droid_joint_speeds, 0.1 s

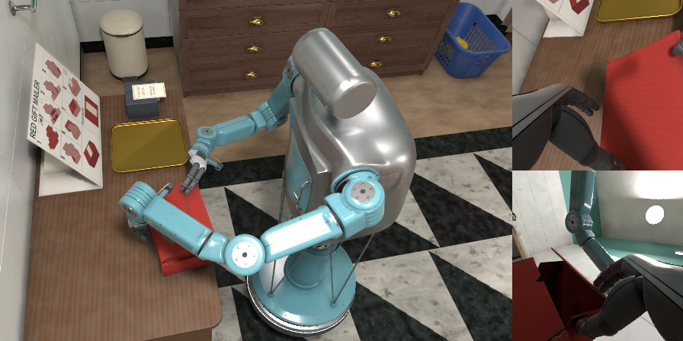R joints 13 21 -21 107 118 -38 -114, 475 -32 121, 63 70 -34, -13 53 84, 58, tips 15 10 125, 21 84 125, 4 83 125. L joints 82 14 -64 62 69 -93 5, 564 98 102, -44 25 -86, -65 57 50, 88, tips 15 5 125, 21 -99 126, 4 -99 125. Torso joints 261. Base. Camera 534 763 1234, -20 -59 -78, -97 22 8

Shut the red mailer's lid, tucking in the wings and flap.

[-0.01, 0.35, 0.10, 0.20, 0.26, 0.05, 0.10, 0.47, 0.000, 0.011, -0.010, 0.000, 0.000, 0.000, 0.000, 0.000, 0.000, -0.12, 0.07, -0.02, 0.20, -0.04, 0.04, 0.11, 0.08, 0.000, 0.000, 0.000, 0.000, 0.000, 0.000, 0.000, 0.000, 0.000, 0.005, 0.000, 0.000, 0.00]
